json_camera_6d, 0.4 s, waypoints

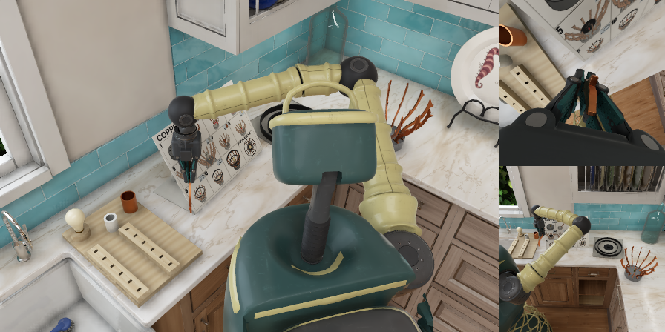R -182 23 1392, -2 74 67, 100 0 3, 5. Base. Camera 1143, 1 -75 -66
{"arm": {"position": [-0.182, 0.023, 1.392], "rotation": [-0.027, -0.672, 0.740, 0.999, -0.002, 0.034], "gripper": 0.005}, "base": [0.000, 0.000, 0.000]}

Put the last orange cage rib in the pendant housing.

{"arm": {"position": [-0.054, -0.026, 1.450], "rotation": [-0.421, -0.618, 0.664, 0.907, -0.274, 0.320], "gripper": 0.000}, "base": [0.000, 0.000, 0.000]}
